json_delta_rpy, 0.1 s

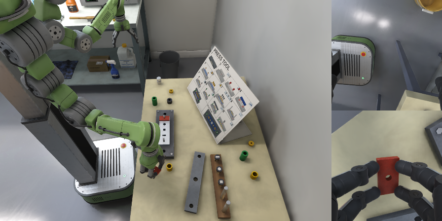R 386 -420 95, -1 0 -100, 65 76 -1, 18, tips 18 -16 145, 18 18 145, -18 17 146, -18 -16 145. L 316 427 162, 0 0 -100, 100 8 0, 126, tips 18 74 147, 18 -74 147, -18 -74 147, -18 74 147. Base. Camera 417 -811 927, 6 63 -77, 99 -16 -5

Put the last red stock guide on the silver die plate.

{"right": {"position": {"x": 9.8, "y": 24.6, "z": 1.1}, "rotation": {"roll": -0.4, "pitch": -0.5, "yaw": 4.7}, "grip": 0.02}}
